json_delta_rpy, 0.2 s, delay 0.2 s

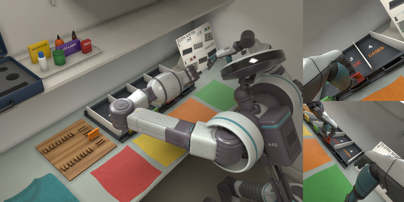R 522 -447 175, 0 -1 -100, 92 39 0, 119, tips 21 -14 152, 30 130 154, 6 130 155. L 635 -117 87, 5 -2 -100, -100 -2 -5, 2, tips 21 -47 153, 29 -70 154, 6 -69 154. Base. Camera -192 963 1131, 53 -57 -63, -72 -69 2

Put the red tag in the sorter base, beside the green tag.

{"left": {"position": {"x": -0.4, "y": 0.2, "z": -3.7}, "grip": 0.00}}
